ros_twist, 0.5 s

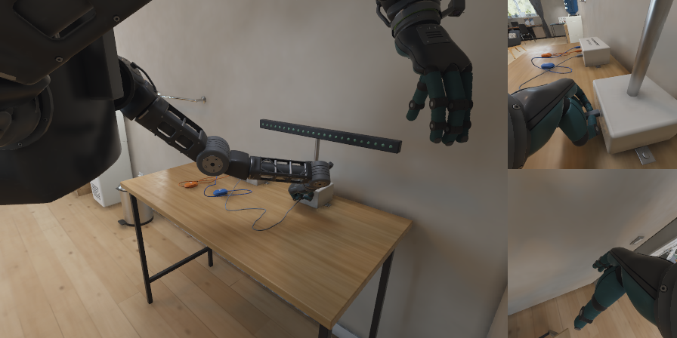R 619 -144 449, 8 6 -99, -13 -99 -7, 96, tips 15 -12 123, 21 106 124, 4 106 125, -13 107 122. L 616 452 30, 34 34 -88, 71 -70 1, 0, tips 18 -37 106, 18 -58 108, 6 -45 62, -10 -43 55. Base. Camera 311 -525 523, 10 94 -34, 99 -10 0

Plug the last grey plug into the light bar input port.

right_twist: {linear: {x: 0.000, y: 0.000, z: 0.000}, angular: {x: 0.00, y: 0.00, z: 0.00}}
right_gripper: {position: 0.096}
right_thumb: {thumb_x: 0.000, thumb_y: 0.000, thumb_z: 0.000}
right_index: {index_x: 0.000, index_y: 0.000, index_z: 0.000}
right_middle: {middle_x: 0.000, middle_y: 0.000, middle_z: 0.000}
right_ring: {ring_x: 0.000, ring_y: 0.000, ring_z: 0.000}
left_twist: {linear: {x: 0.003, y: 0.002, z: -0.001}, angular: {x: 0.00, y: 0.00, z: 0.00}}
left_gripper: {position: 0.012}
left_thumb: {thumb_x: -0.009, thumb_y: 0.055, thumb_z: 0.024}
left_index: {index_x: -0.010, index_y: -0.053, index_z: 0.024}
left_middle: {middle_x: 0.000, middle_y: 0.002, middle_z: 0.010}
left_ring: {ring_x: 0.000, ring_y: 0.004, ring_z: 0.010}
cmd_vel: {linear: {x: 0.000, y: 0.000}, angular: {z: 0.000}}
